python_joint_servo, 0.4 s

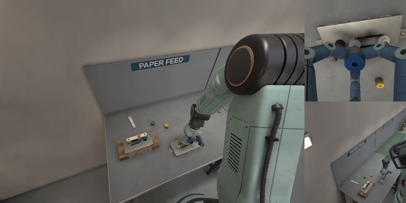R joints 20 21 131 5 23 -80, 335 -123 927, 0 0 -100, 56 83 0, 26, tips 0 -22 131, 18 10 132, -19 11 131. Torso joints 312. Base. Camera 49 187 1571, 71 -20 -67, -27 -96 0
arm.servo_j([0.348, 0.365, 2.289, 0.087, 0.405, -1.403])
arm.gripper.move(0.026)
arm.move_thumb(0.000, -0.022, 0.131)
arm.move_index(0.018, 0.010, 0.132)
arm.move_middle(-0.019, 0.011, 0.131)
torso.move(0.312)
base.move(0.000, 0.000, 0.000)

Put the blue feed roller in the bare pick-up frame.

arm.servo_j([0.345, 0.431, 2.291, 0.104, 0.336, -1.419])
arm.gripper.move(0.012)
arm.move_thumb(0.000, -0.012, 0.125)
arm.move_index(0.003, 0.002, 0.122)
arm.move_middle(-0.005, 0.003, 0.122)
